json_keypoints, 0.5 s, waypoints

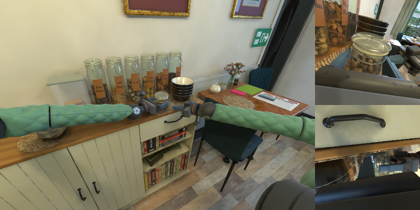R 701 -473 24, 88 38 -28, -42 90 -9, 0. L 762 -406 58, 26 -96 -8, -97 -26 0, 88. Camera 140 -49 463, 76 -40 -52, -47 -88 0
{"right": {"points": [595.5, -519.0, 57.8, 705.1, -481.9, 24.8, 696.7, -463.8, 23.0]}, "left": {"points": [730.4, -290.4, 66.8, 709.5, -420.0, 57.8, 813.9, -391.7, 57.7]}}

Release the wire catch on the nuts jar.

{"right": {"points": [600.9, -516.8, 58.3, 710.1, -478.9, 24.5, 701.4, -461.0, 22.6]}, "left": {"points": [730.5, -289.5, 66.7, 714.6, -417.8, 57.6, 809.2, -392.1, 57.4]}}
